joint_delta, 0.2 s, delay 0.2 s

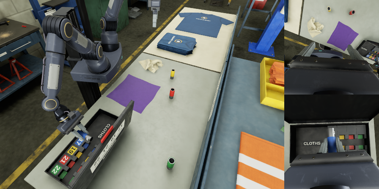R joints 90 23 -5 95 54 45 -117, 148 -684 150, 50 -19 -84, -30 -95 4, 26. L joints -45 41 -2 49 -13 104 42, 442 -61 472, 0 0 -100, 0 -100 0, 110. Torso joints 576. Base. Camera 487 -1035 855, -9 68 -73, 99 12 -1

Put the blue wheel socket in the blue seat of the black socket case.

R555606557487582455405474 L500499500500500500500500 B500500500
